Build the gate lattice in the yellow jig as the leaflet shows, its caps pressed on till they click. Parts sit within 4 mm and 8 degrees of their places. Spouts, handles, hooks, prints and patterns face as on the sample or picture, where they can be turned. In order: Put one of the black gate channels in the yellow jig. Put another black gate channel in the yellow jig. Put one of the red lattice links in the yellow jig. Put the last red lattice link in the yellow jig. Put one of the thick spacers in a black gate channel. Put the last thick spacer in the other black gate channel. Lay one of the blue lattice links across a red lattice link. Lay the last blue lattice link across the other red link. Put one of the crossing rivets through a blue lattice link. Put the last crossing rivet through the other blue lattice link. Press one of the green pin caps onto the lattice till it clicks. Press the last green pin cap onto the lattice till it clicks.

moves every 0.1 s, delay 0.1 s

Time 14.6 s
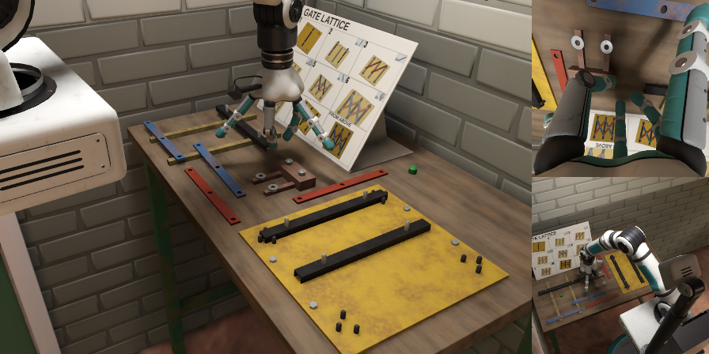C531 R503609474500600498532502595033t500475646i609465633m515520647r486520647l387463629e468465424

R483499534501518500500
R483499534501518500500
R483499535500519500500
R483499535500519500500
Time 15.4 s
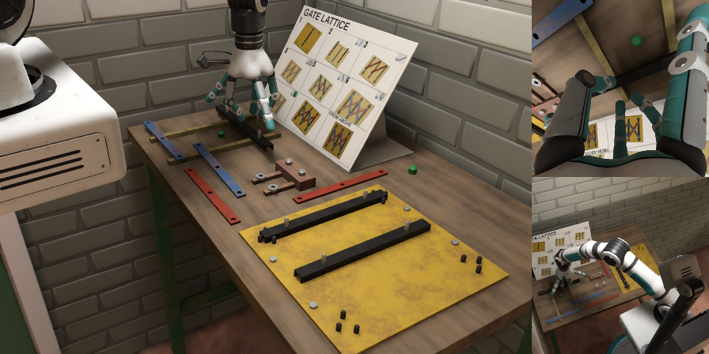C531 R488610508500600498581501559033t500475646i609465633m515520647r486520647l387463629e458480439

R491513517501509500500
R495509507
R499502501
hold
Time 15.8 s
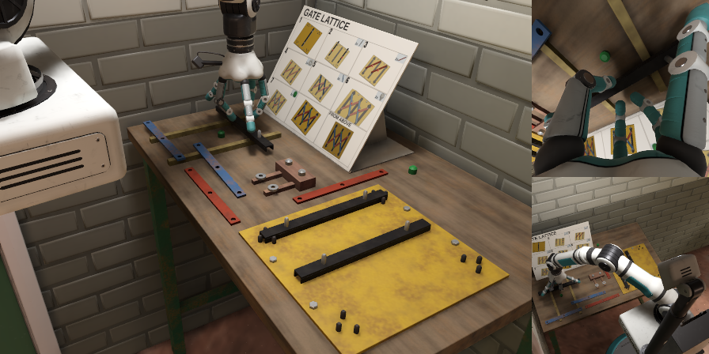C531 R484614514500600499587501550033t500475646i609465633m515520647r486520647l387463629e457485442

hold
R501506499
R501513499501500500500
R501513499
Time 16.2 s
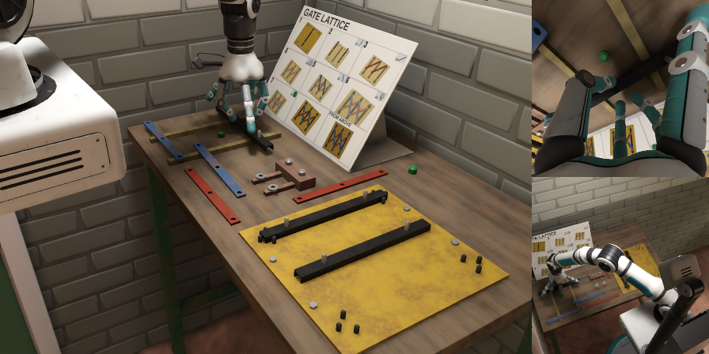C531 R485615514500600499587501550033t500475646i609465633m515520647r486520647l387463629e457486442

R500508499
R500504499
hold
hold
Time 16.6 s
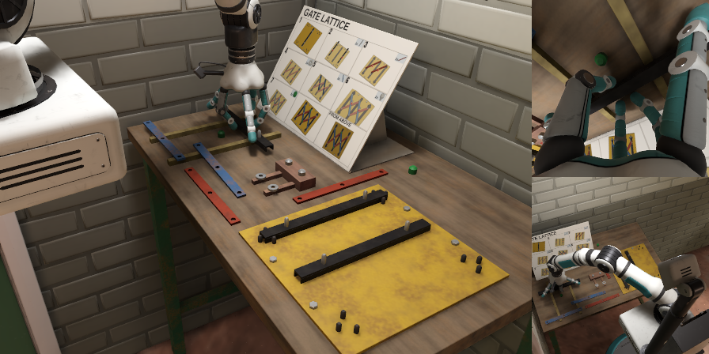C531 R485620515500600500587500550033t500475646i609465633m515520647r486520647l387463629e458489443

hold
Rt500503500i504499496m498497500r502497500
Rt500504500m497496500r503496500
Rt500504500m497496500
Rt500504500m497496500r503496500
Rt500502500m497496500r503496500
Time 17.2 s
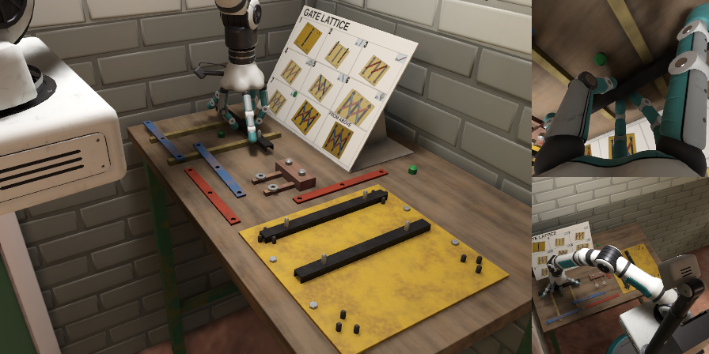C531 R485620515500600500587500550025t500479646i609465633m512517647r488516647l387463629e458489443

Rt500499500m497496500r503496500
Rm497495500r503496500
Rm496495500r503495500
Rt500505498m497496497r502496497
